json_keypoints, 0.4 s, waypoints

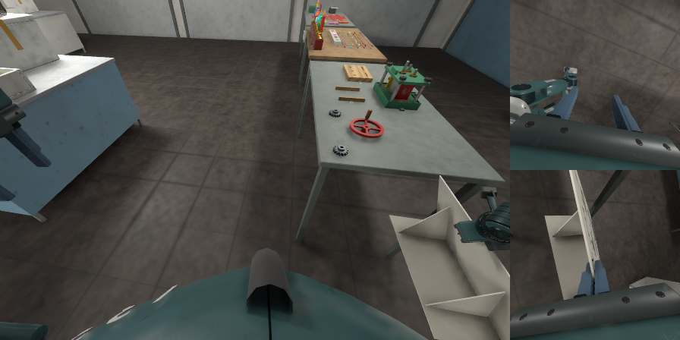R 392 -600 834, 28 -49 -82, -9 -87 49, 3. L 299 381 1128, 0 1 -100, 100 2 0, 60. Base. Head 3 46. Camera 110 4 1353, 70 4 -72, 5 -100 0
{"right": {"points": [358.1, -541.1, 932.5, 392.9, -590.4, 828.2, 390.8, -610.2, 839.3]}, "left": {"points": [299.7, 379.3, 1247.8, 339.2, 381.7, 1127.6, 259.0, 380.1, 1128.0]}, "base": [0.0, 0.0, 0.000], "head": [0.052, 0.798]}

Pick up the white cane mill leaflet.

{"right": {"points": [357.6, -558.6, 1080.8, 392.9, -608.8, 977.0, 390.5, -629.0, 988.6]}, "left": {"points": [299.5, 379.6, 1248.0, 339.1, 382.0, 1127.8, 258.8, 380.3, 1128.2]}, "base": [0.2, 0.0, 0.000]}
